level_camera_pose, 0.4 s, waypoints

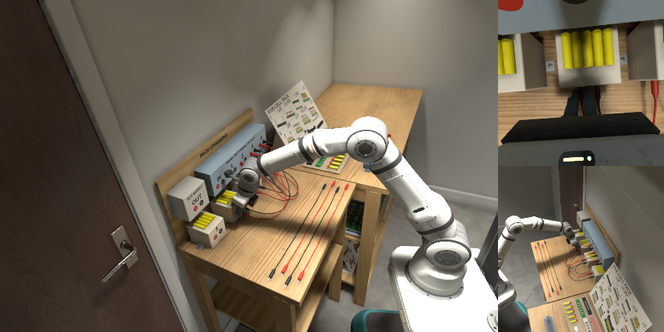R -123 776 867, -30 94 18, 51 0 86, 9. Base. Camera 821, -7 55 83, 99 12 0
R469694467470594518551500586009 B500500500

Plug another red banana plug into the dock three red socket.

R469694467471594518551500586020
